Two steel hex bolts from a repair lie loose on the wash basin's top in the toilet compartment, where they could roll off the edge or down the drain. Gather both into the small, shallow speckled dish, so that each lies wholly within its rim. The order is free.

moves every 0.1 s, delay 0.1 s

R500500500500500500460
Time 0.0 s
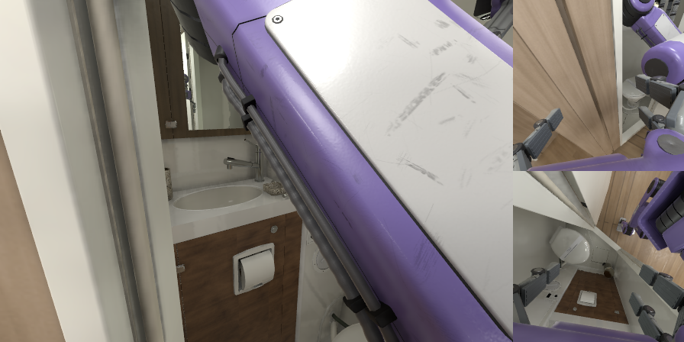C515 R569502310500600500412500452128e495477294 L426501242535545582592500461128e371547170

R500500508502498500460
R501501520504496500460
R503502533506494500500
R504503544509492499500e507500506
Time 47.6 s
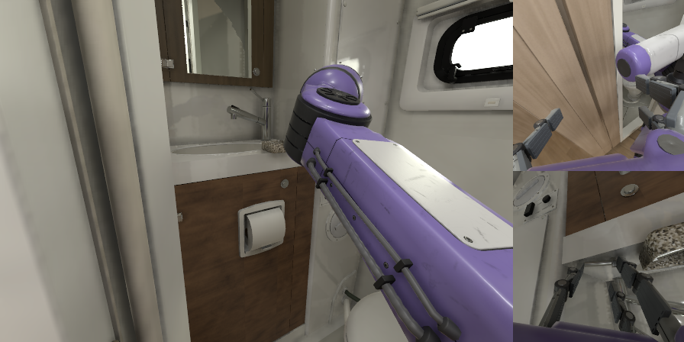C515 R541524448480564574404471499055e522506327 L433499229535545582592500461128e371545174

hold
hold
R500497501
R499494501
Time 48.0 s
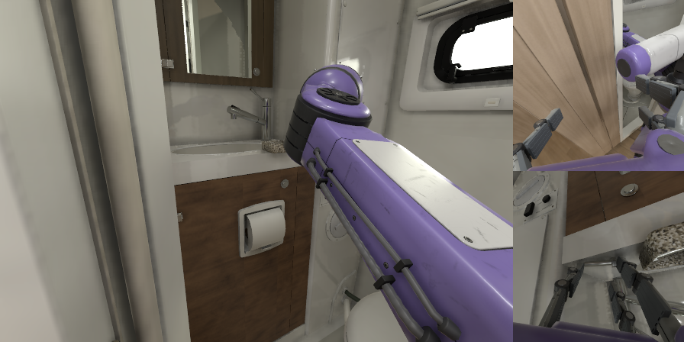C515 R541524448480564574404471499055e521506327 L433499229535545582592500461128e371545174

R498489500500497500500
R496485499500494500500
R493481497500489499500
R487480493501484499500
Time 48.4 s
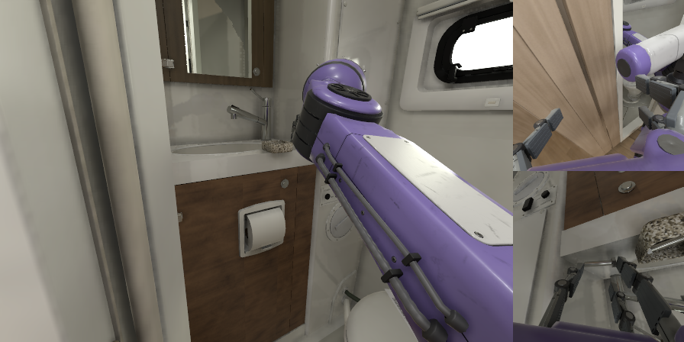C515 R540520448477565573404472495055e526504327 L433499229535545582592500461128e371545174

R482483487501480499500
R477487482501478499500
R474492478500477498500
R472496475500477498500
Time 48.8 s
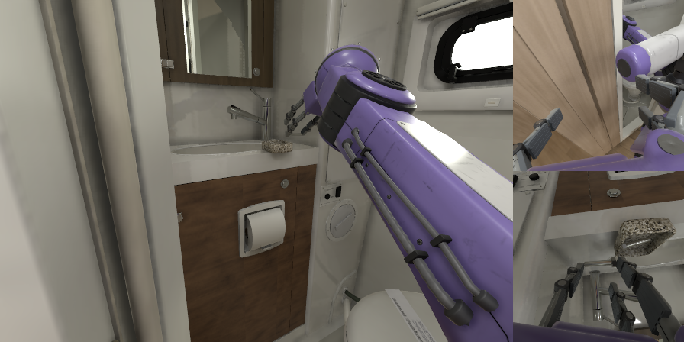C515 R533513443459565565409474468055e534501327 L433499229535545582592500461128e371545174

R474500477500479498500
R476503481500482499500
R483507488499488499500
R490510495499494500500
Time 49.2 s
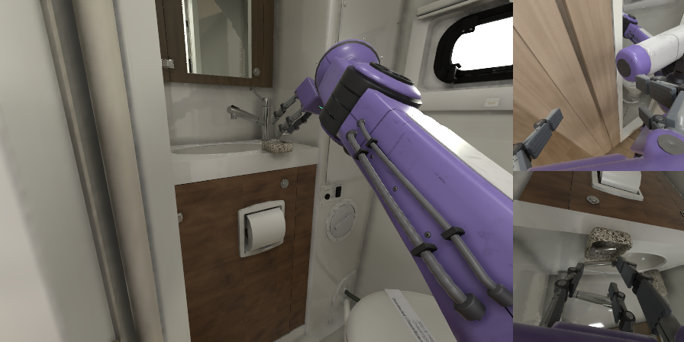C515 R521512433443566550422477441055e534499326 L433499229535545582592500461128e371545174

R495510499
R498507500500499500500
hold
hold
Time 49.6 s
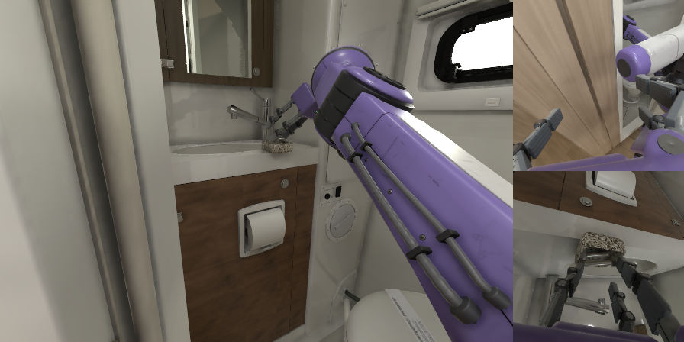C515 R518516432441566546426477437055e532500326 L433499229535545582592500461128e371545174

R501501500
hold
R500500500500500500510
R499500500500500500507
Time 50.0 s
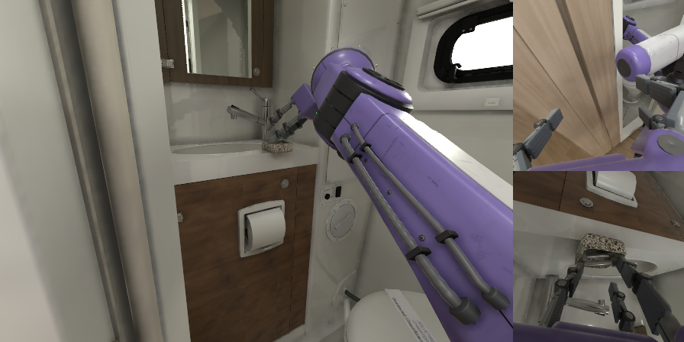C515 R519516432441566546426477437055e532500327 L433499229535545582592500461128e371545174

hold
R500500500
hold
hold
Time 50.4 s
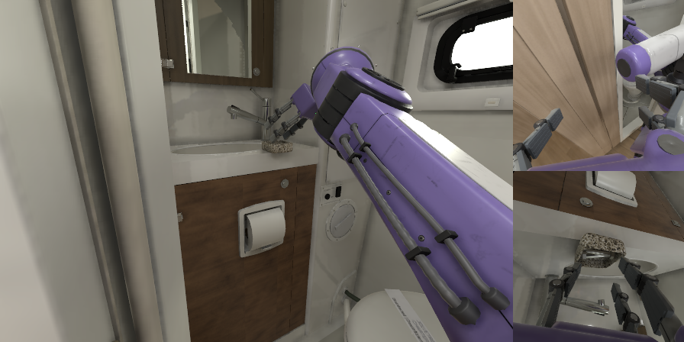C515 R518516432441566546426477437063e532500327 L433499229535545582592500461128e371545174

hold
hold
R502492499505498497460
R503485498511494494460
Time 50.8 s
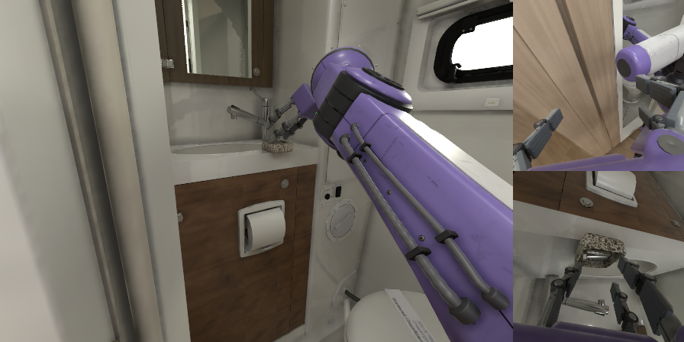C515 R519516432441566546426478437060e532500327 L433499229535545582592500461128e371545174

R502481499517489490460
R502482501521484485462
R502486504525480479500
R501489506527478476500
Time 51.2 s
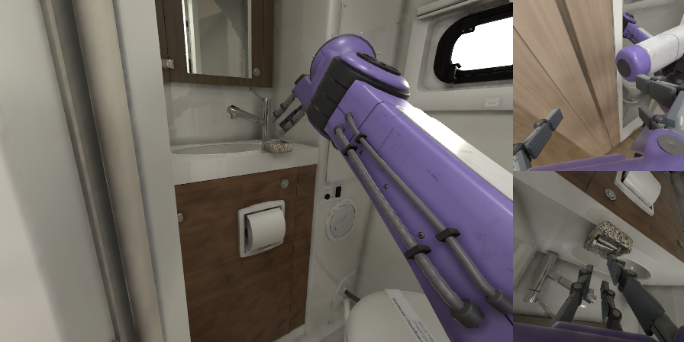C515 R520508432443563553439511421023e529497324 L433499229535545582592500461128e371545174

R499492507528477474500
R499493507529476474500
R500493507529476474500
R500493507529476473500
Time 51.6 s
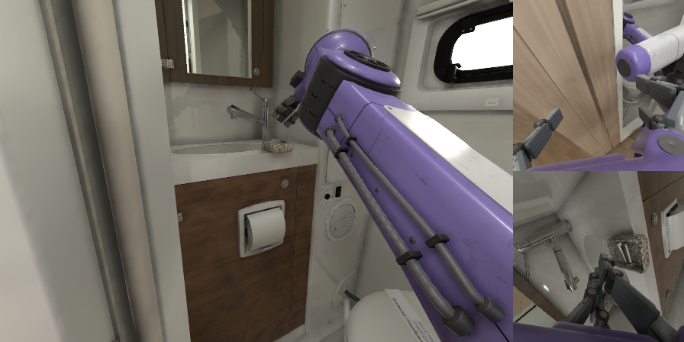C515 R520505435448560560483562423000e526496323 L433499229535545582592500461128e371545174

R500495506527476471500
R499497505526477470500e492506503
R500500505524478469500
R500502504523478467500
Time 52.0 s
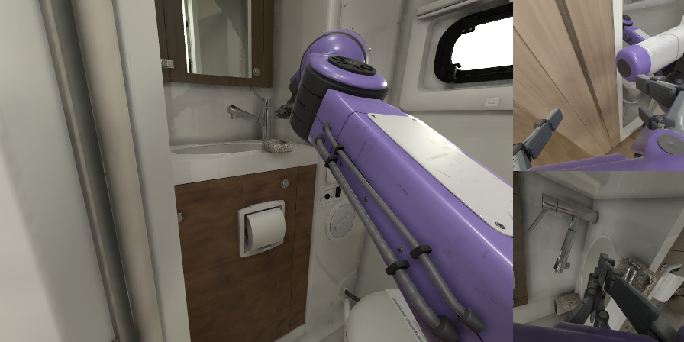C515 R520503438451558565539582457000e523498324 L433499229534545582592500461128e371545174

R500502504523479466500
R500502504523479466500
R500503503523479466500
R500505503522480466500
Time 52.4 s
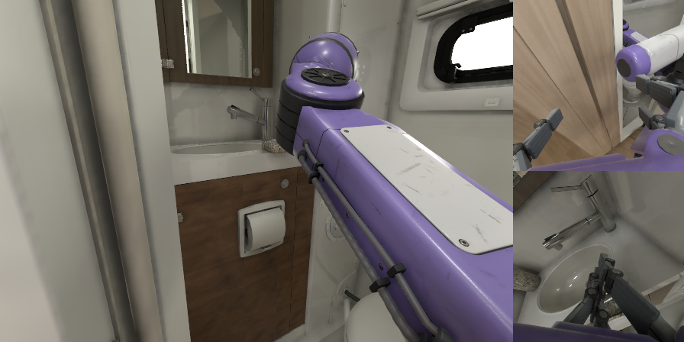C515 R520503439459557571583556503000e517501324 L433499229535545582592500461128e371545174

R496510502519482467500
R494515502516484471500
R494518503511489479500
R496519504506494487500
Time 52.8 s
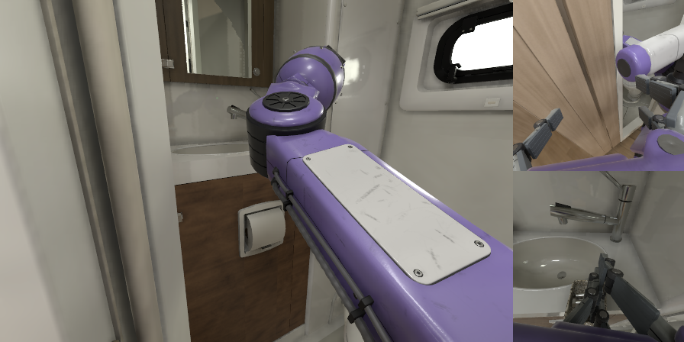C515 R518508440466555576593509535000e508508323 L433499229534545582592500461128e371545174

R497517507503498494500
R499513512
R503509516
R506504519
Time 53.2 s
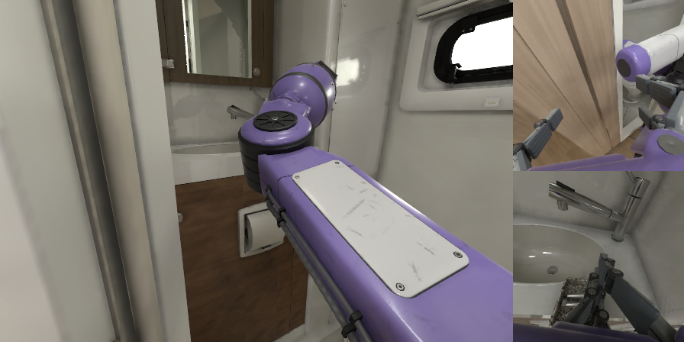C515 R517515444468554578592499539000e505513324 L433499229535545582592500461128e371545174

R508501521
R508500522
R508500520503504501500
R507500517506508502500
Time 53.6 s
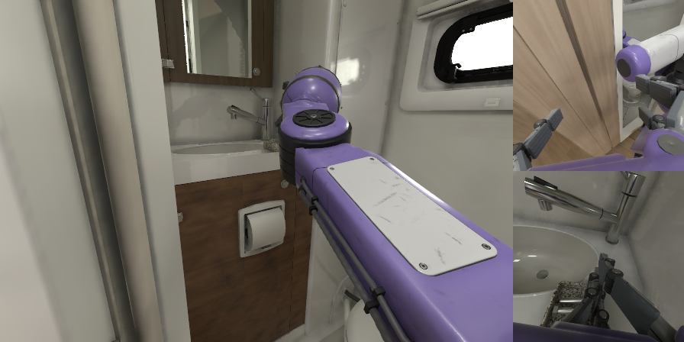C515 R520516453468554578593500538000e518513329 L433499229535545582592500461128e371545174

R505500514510514503500
R505501511512518503500
R505501512510515502500
R508501516506510502500
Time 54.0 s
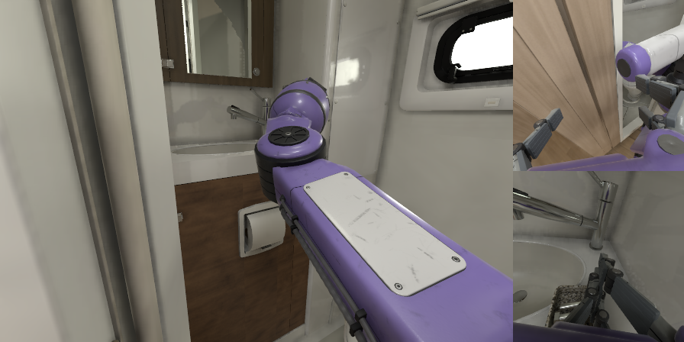C515 R523516459484541590598499518000e511519328 L433499229535545582592500461128e371545174

R511500520503505501500
R509500521
R507500518
R506500513
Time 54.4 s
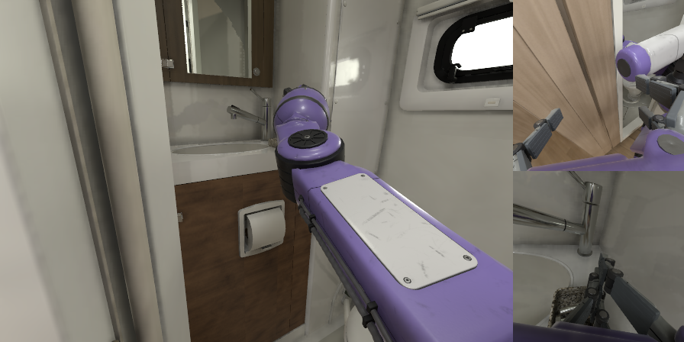C515 R526516467490538592599500511000e519520331 L433499229535545582592500461128e371545174

R503500507
hold
hold
hold
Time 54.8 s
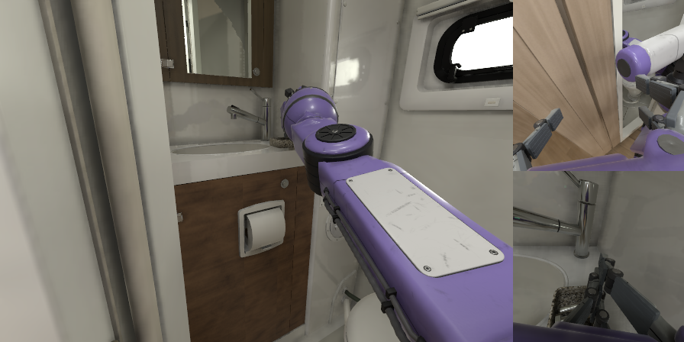C515 R528516470489538592599500512000e529518333 L433499229535545582592500461128e371545174

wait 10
R500493497500500500540
R500485492500500500540
R502480483498499500540
R504479474496499499540
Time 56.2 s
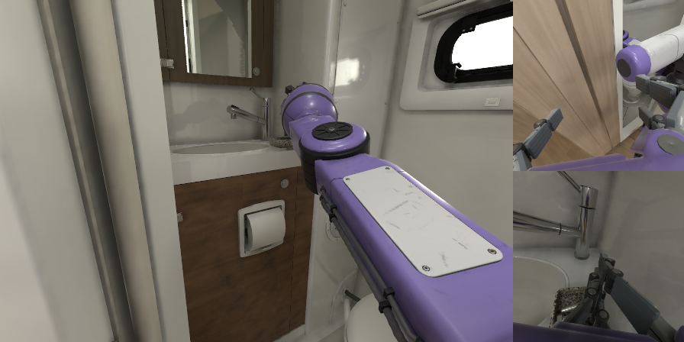C515 R528512468489537592599500512000e526517332 L433499229535545582592500461128e371545174

R507481466493498499540
R509483461491497499540
R511485458490497498540
R510487458490498498538
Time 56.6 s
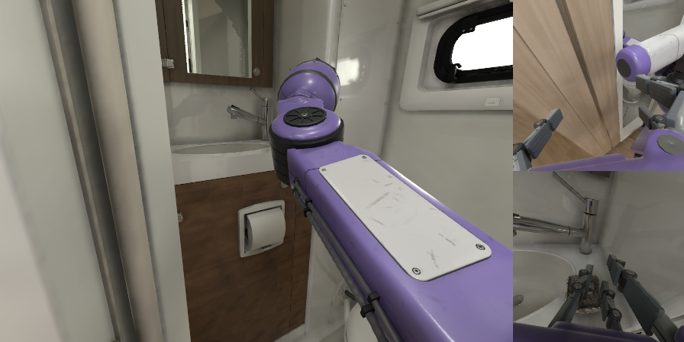C515 R530504454486545588599500515033e515511327 L433499229534545582592500461128e371545174

R508489464491498498500
R507491473493498499500
R505496485495499499500
hold
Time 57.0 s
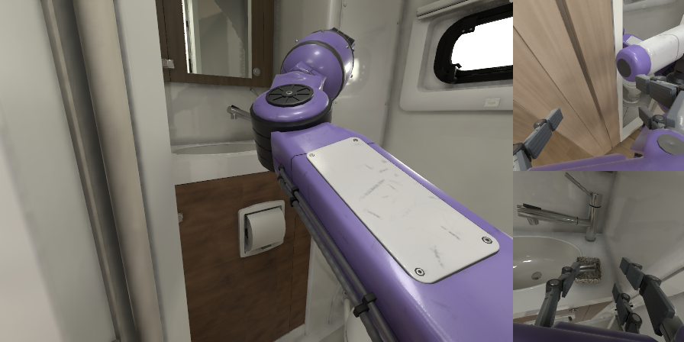C515 R534499439484555582598500519070e509505323 L433499229535545582592500461128e371545174

R500501500499500500500
R500500501
hold
hold
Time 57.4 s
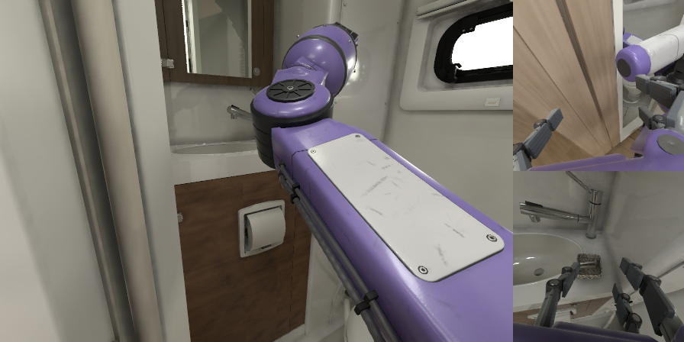C515 R534499438485557581598500519070e510504323 L433499229535545582592500461128e371545174

hold
hold
hold
hold
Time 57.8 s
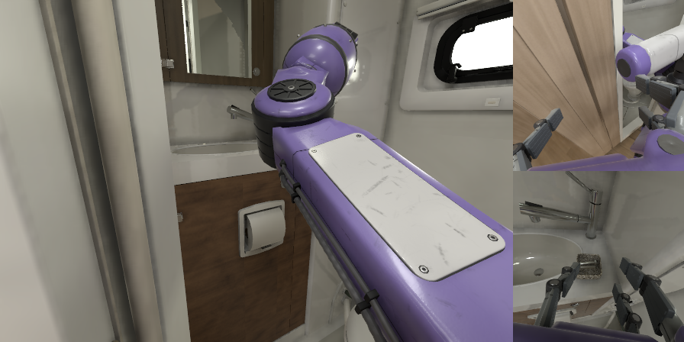C515 R534499438485557580598500519070e510504323 L433499229535545582592500461128e371545174

hold
hold
hold
